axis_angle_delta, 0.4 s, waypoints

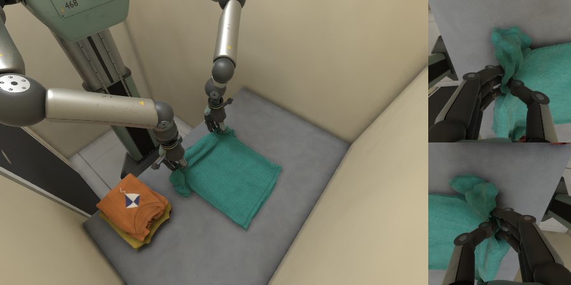R 491 -76 64, 0 -1 -100, -97 -24 0, 0, tips 0 -12 144, 23 -3 144, 0 5 148, -23 -2 144. L 486 163 68, 0 0 -100, 99 -13 0, 2, tips 0 18 144, 23 2 144, 0 -2 147, -23 4 145. Base. Camera 877 -256 785, -40 41 -82, 74 68 -2

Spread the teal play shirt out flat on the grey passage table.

right position: -0.1 -0.1 0.0; thumb: 0.0 1.1 -0.5; index: 0.0 -0.1 0.0; middle: 0.0 -0.9 -0.4; ring: 0.0 -0.1 -0.1
left position: -0.3 0.2 0.5; gripper: 2.5; thumb: 0.0 1.2 0.1; index: 0.0 -2.6 0.3; middle: 0.0 -1.9 0.0; ring: 0.0 -2.4 0.2
base: 0.0 0.0 0.0
